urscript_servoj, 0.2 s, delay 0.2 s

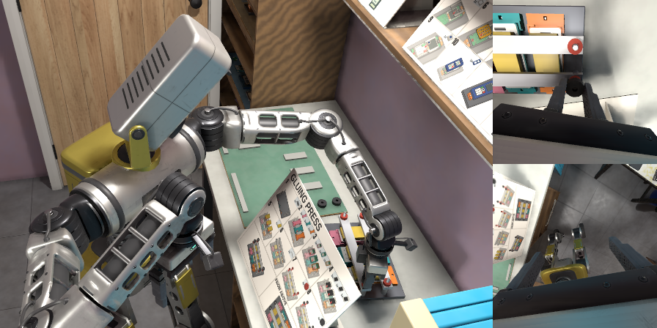R joints 108 41 -64 117 -58 115 -94, 307 -149 419, 0 0 -100, 0 -100 0, 110. L joints 88 48 -111 74 -85 68 56, 512 331 81, 0 0 -100, 50 -87 0, 27. Torso joints 460. Base. Camera 710 -574 1211, -42 62 -66, 80 60 5
servoj([1.8816, 0.7137, -1.1195, 2.0335, -1.0196, 2.0148, -1.6384]) # right
rq_move(0) # right
servoj([1.5284, 0.8337, -1.9346, 1.3002, -1.4920, 1.1861, 0.9763]) # left
rq_move(191) # left
set_torso([0.460])
set_base([0.000, 0.000, 0.0000])

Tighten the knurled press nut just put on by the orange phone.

servoj([1.8804, 0.7146, -1.1199, 2.0355, -1.0207, 2.0136, -1.6384]) # right
servoj([1.5215, 0.8376, -1.9251, 1.3040, -1.5012, 1.1851, 0.0654]) # left
rq_move(197) # left
